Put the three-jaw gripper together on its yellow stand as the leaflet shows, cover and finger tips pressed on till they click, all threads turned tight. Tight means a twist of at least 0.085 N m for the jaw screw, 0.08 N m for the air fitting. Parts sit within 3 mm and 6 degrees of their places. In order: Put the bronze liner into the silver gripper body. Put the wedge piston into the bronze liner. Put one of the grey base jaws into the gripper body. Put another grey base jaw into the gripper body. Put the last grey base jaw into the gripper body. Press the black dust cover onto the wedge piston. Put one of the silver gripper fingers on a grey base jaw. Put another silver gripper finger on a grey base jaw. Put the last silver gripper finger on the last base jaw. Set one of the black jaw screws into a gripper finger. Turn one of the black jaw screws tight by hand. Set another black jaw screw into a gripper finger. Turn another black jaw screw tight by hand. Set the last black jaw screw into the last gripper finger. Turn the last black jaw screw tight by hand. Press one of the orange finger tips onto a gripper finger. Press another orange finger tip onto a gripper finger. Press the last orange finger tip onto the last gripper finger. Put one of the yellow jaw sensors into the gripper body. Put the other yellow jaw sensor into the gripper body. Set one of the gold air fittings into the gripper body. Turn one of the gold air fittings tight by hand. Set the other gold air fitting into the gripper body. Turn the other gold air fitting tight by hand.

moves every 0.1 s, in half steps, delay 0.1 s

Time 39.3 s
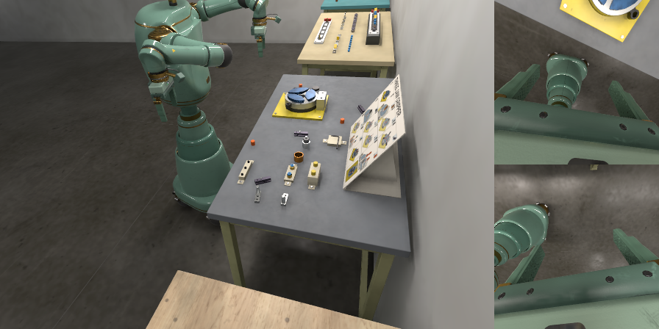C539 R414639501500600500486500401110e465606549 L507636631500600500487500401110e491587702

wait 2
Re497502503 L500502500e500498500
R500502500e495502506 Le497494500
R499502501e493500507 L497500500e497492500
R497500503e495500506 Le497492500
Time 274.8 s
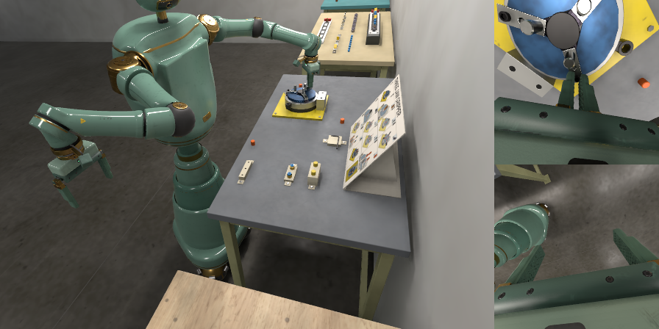C539 R381639400500600500455500411110e443606430 L565681619500600500499500600009e501612650

L497498500500600500510
L499498501500518500507
L500498500500430500500
L500500500500390500500
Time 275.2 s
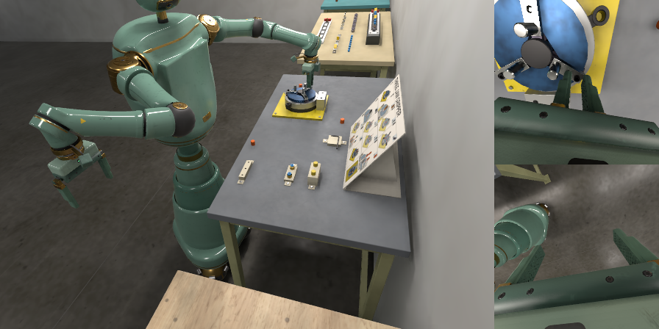C539 R381639400500600500455500411110e443606430 L565681619501600500535499594016e501611650

L500500500500382500500
L499500501500382500500
L499500501500384500500
L499498501500384500500
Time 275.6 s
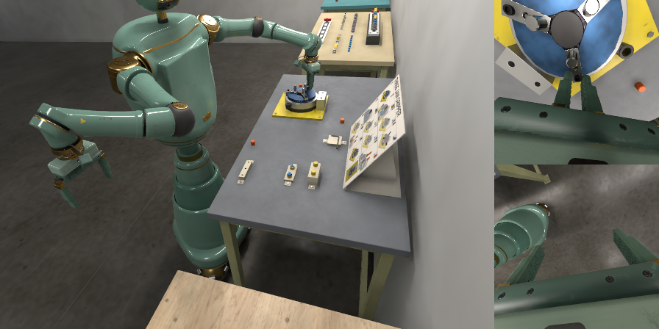C539 R381639400500600500455500411110e443606430 L565681619500600500449500586016e502611650

L500498500501382499500
L500500500501382499500
L499500499500382500500e503490500
L499498501500384500500
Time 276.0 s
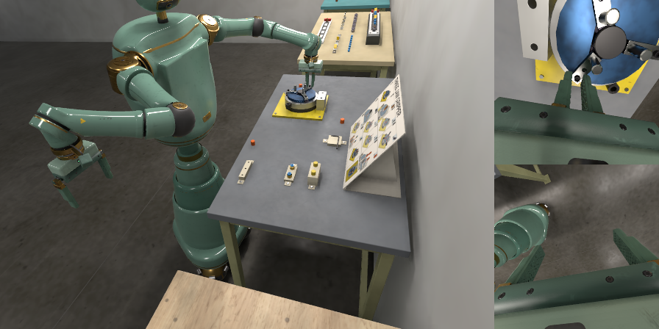C539 R381639400500600500455500411110e443606430 L565681619500600501403500525016e502610650

L499498501500384500500
L499500499500382500500
L500500500500382500500
L500500500500384500500
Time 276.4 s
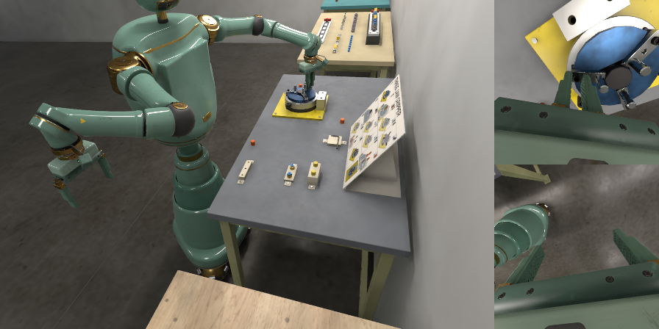C539 R381639400500600500455500411110e443606430 L565681619500600500427500431016e502609650

L500498500500384500500
L500498500500384500500
L499500501500382500500
L499500501500382500500
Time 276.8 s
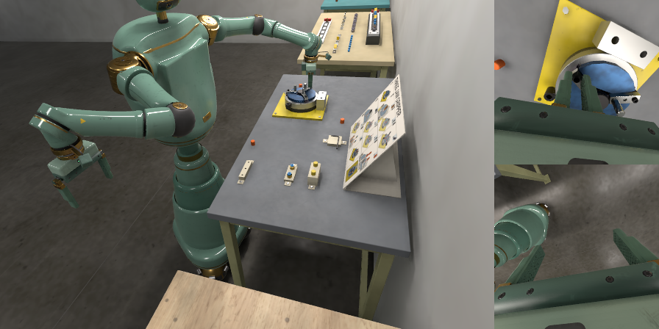C539 R381639400500600500455500411110e443606430 L565681619500600500508500400016e502608650

L500498500501384499500
L500498500501384499500e503488500
L499500501500382500500
L499498501500382500500
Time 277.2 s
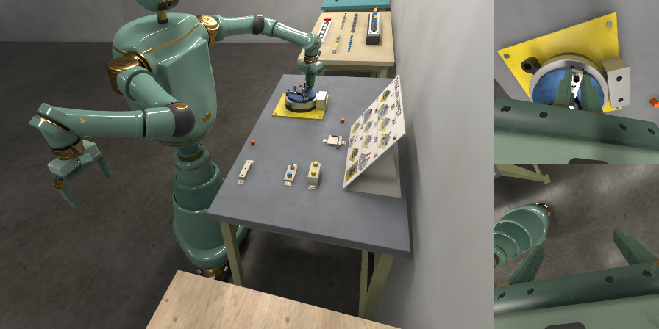C539 R381639400500600500455500411110e443606430 L565681619500600500583500444016e503607650

L499500501500392500500
L500498500499434499500
L500498500500478500500
L499498499500496500500
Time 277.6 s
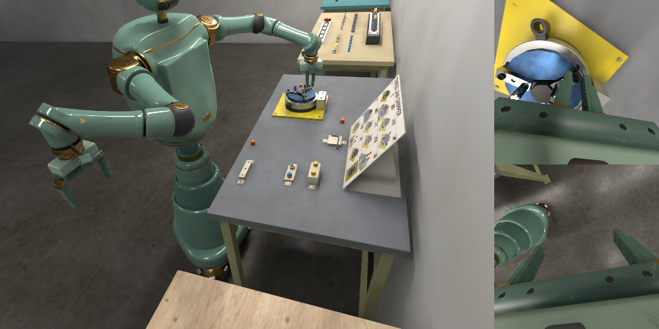C539 R381639400499600500455500411110e443606430 L565681619500600499600500504016e503606650

L499500499
hold
L500500500500510500484
L500500500500550500500
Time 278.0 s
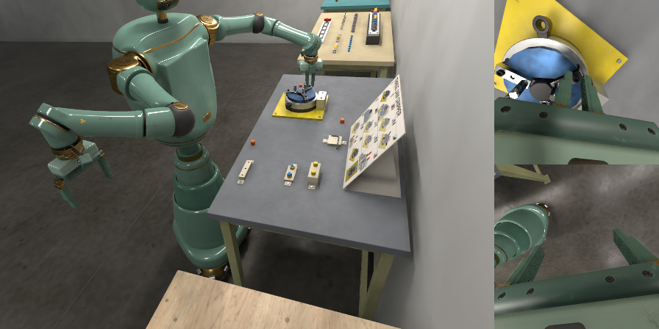C539 R381639400500600500455500411110e443606430 L565681619500600500600500505016e503606650

L500498500500594500500
L499498501500614500500
L499498501500616500500
L499498501500616500500
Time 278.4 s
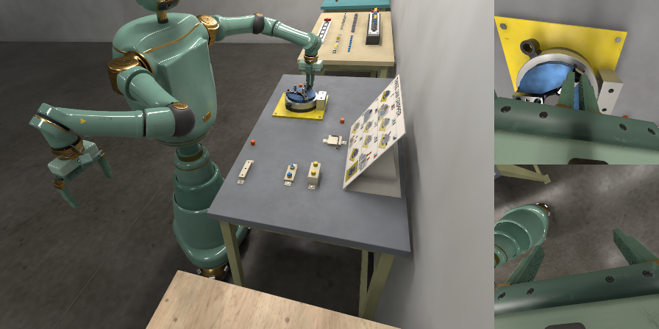C539 R381639400499600500455500411110e443606430 L565681619500600500585500447009e503607650

L500498500500618500500
L500500500500618500500
L500500500500616500500
L497498500499616501500
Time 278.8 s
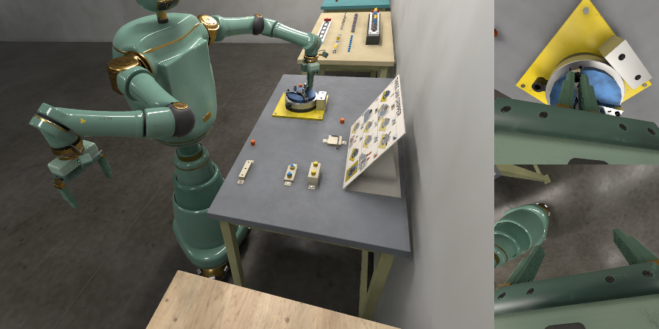C539 R381639400500600500455500411110e443606430 L565681619500600500512500401009e502608650

L497498500500618500500e504498498
L500498500500618500500
L500498500500616500500
L499498501500616500500
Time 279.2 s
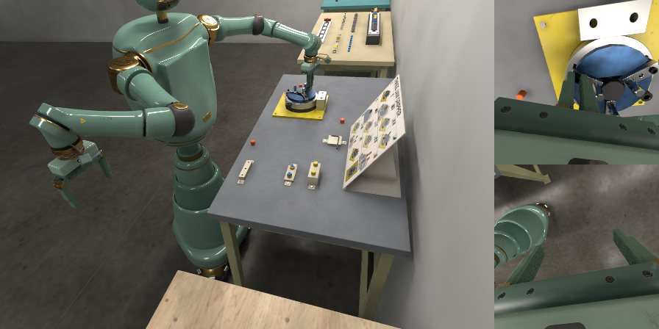C539 R381639400500600500455500411110e443606430 L565681619500600500430500429009e502608650

L499498501500618500500
L500498500500618500500
L499498499500616500500
L497498500500616500500
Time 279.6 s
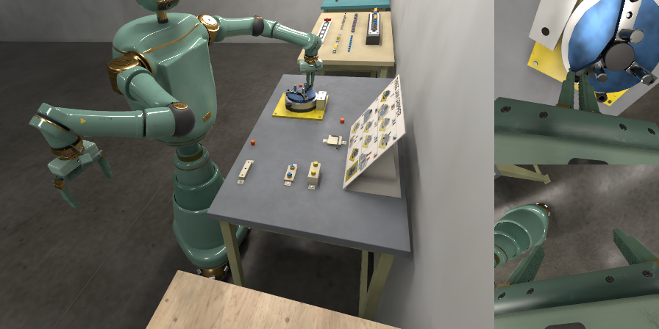C539 R381639400500600500455500411110e443606430 L565681619500600500402500521009e502610650

L499498501500618500500
L500498500500618500500
L500498500500616500500e500498500
L499498501500616500500
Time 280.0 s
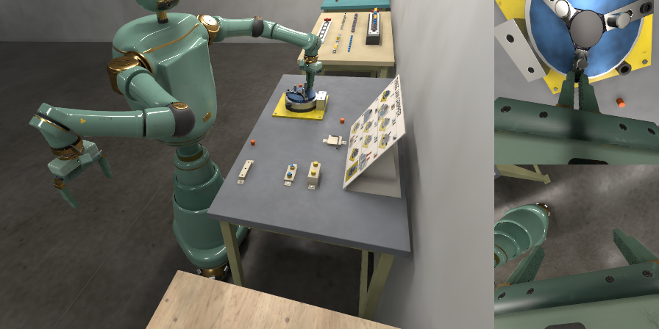C539 R381639400500600500455500411110e443606430 L565681619500600500446500584009e501611650

L499498501500616500500
L499498499499616501500
L499498499499602501510
L500498500500518500507
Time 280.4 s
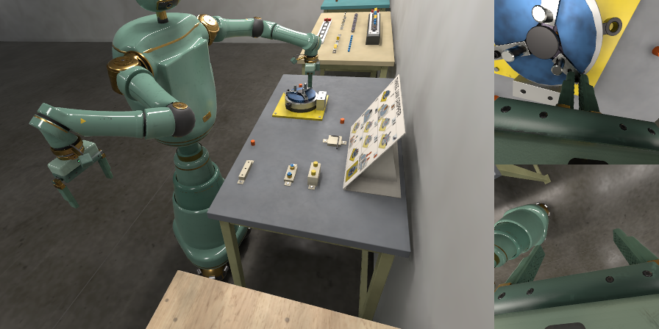C539 R381639400500600500455500411110e443606430 L565681619500600500532500595009e501611650

L500498500500428500500
L499498501500390500500
L499500501500382500500
L499500501501382499500
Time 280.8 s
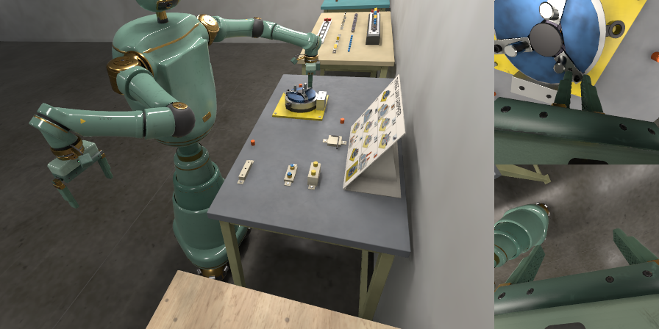C539 R381639400500600500455500411110e443606430 L565681619500600500492500600016e501611650

L500498500501384499500
L500498500500384500500e503490500
L500500500500382500500
L500500500500382500500
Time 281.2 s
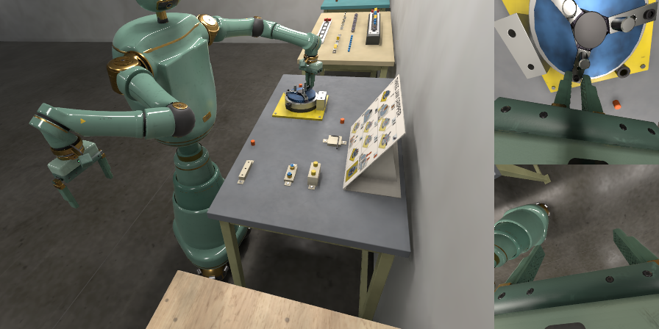C539 R381639400500600500455500411110e443606430 L565681619500600500417500556016e502610650

L499498499500384500500
L499498501500384500500
L499500501500384500500
L499500499500382500500
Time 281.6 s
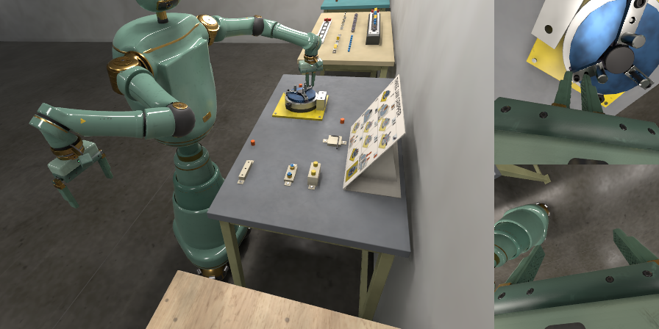C539 R381639400500600500455500411110e443606430 L565681619500600500402500481016e502609650

L499498499500382500500
L500498500500384500500
L500500500500384500500
L500500500500382500500
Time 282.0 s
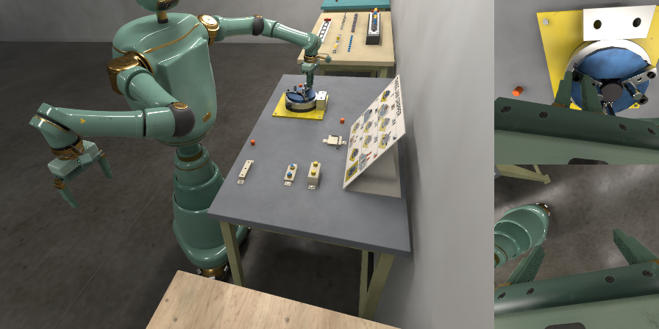C539 R381639400500600500455500411110e443606430 L565681619500600500464500407016e502609650

L500500500500382500500e504490498
L499498501500384500500
L499498501500384500500
L499500499500384500500
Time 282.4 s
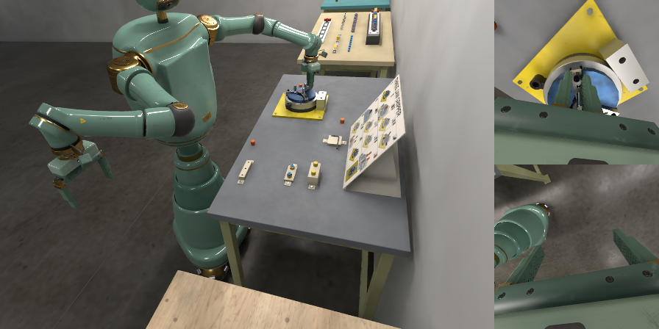C539 R381639400500600500455500411110e443606430 L565681619500600500550500414016e502607650

L500498500501384499500
L500498500501382499500
L499500501500390500500
L499500501500432500500
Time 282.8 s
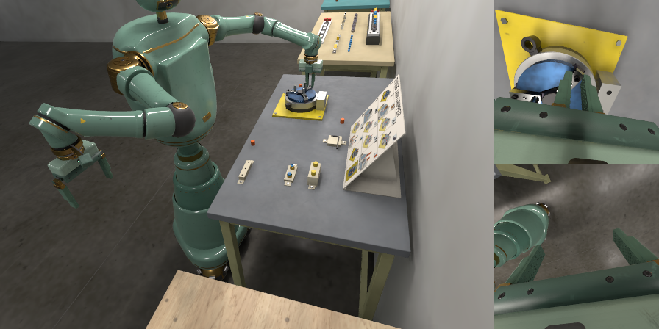C539 R381639400499600500455500411110e443606430 L565681619500600500597500475016e503607650

hold
hold
hold
L500498500500550500484
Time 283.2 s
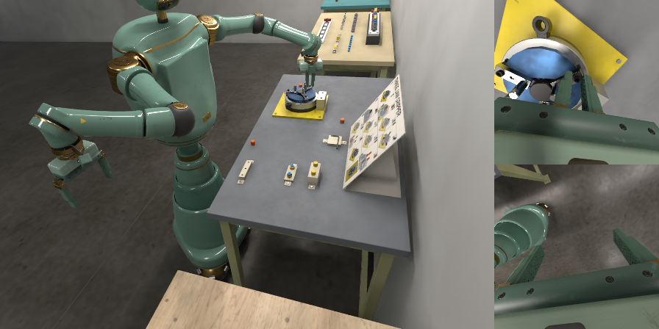C539 R381639400500600500455500411110e443606430 L565681619500600500600500504016e503607650

L500498500500600500500
L499500499499616501500
L499500499499616501500
L499500501500616500500
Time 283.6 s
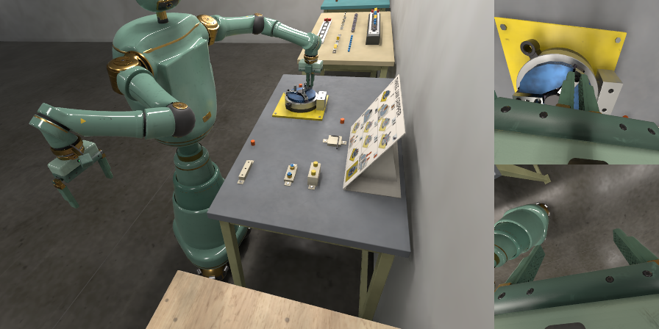C539 R381639400499600500455500411110e443606430 L565681619500600500585500447009e502607650

L499500501500618500500e500496500
L499500501500618500500
L500500500500616500500
L499500501500616500500
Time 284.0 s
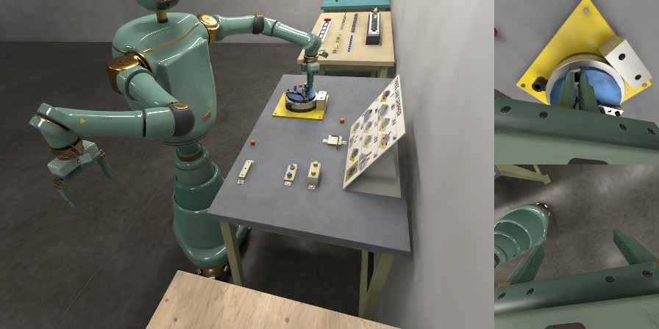C539 R381639400500600500455500411110e443606431 L565681619500600500501500400009e502608650

L499500501499618501500
L499500501501618501500
L499500501501616501500
L499498501500616500500
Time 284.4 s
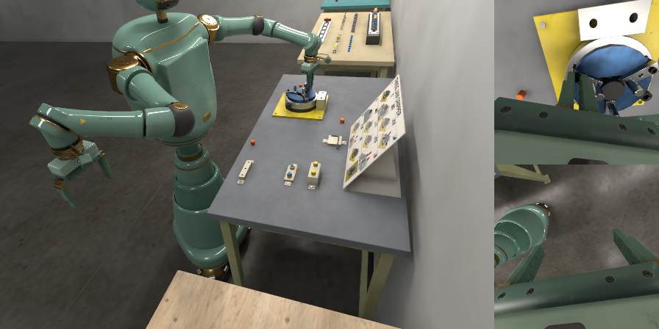C539 R381639400499600500455500411110e443606430 L565681619500600500422500437009e502609650

L499498501500616500500
L499498501500616500500
L500498500500618500500
L500498500500618500500
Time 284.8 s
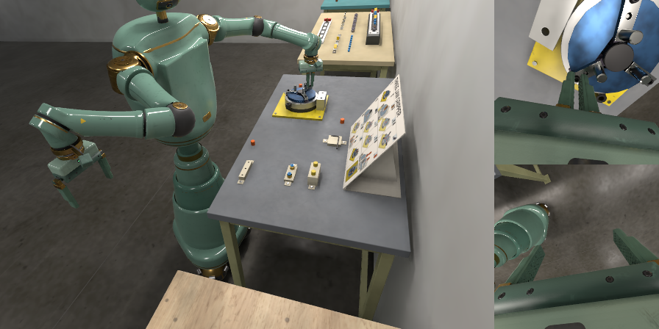C539 R381639400499600500455500411110e443606430 L565681619500600500400500510009e502610650

L500498500500618500500e504498498
L499498501500616500500
L499498501500616500500
L500498500500618500500
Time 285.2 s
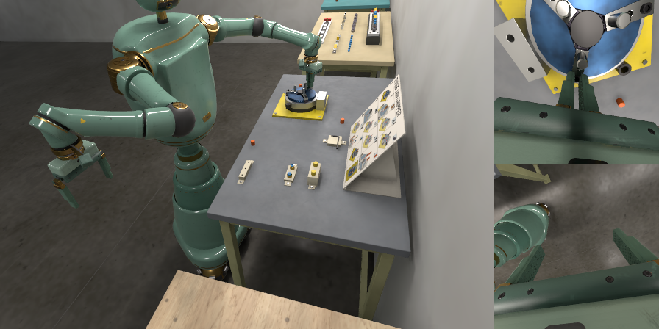C539 R381639400500600500455500411110e443606430 L565681619500600500446500584009e502610650

L500498500500616500500
L499498499500616500500
L499498499499602501510
L500498500499518501507
